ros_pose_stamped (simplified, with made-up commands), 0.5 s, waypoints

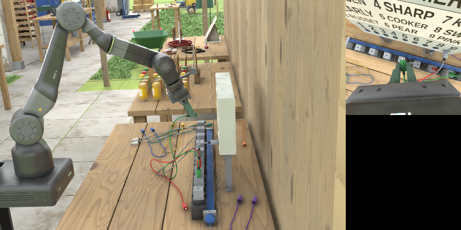R 656 142 261, 40 16 -90, 35 -94 -1, 15. Base. Camera 742 -1509 794, -9 95 -31, 100 7 -7
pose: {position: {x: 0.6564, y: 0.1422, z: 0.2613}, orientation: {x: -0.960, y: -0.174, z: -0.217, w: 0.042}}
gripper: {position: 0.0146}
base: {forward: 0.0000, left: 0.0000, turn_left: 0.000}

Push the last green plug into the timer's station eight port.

pose: {position: {x: 0.6836, y: 0.0498, z: 0.2191}, orientation: {x: -0.976, y: -0.005, z: -0.218, w: 0.003}}
gripper: {position: 0.0000}
base: {forward: 0.0004, left: 0.0005, turn_left: 0.000}
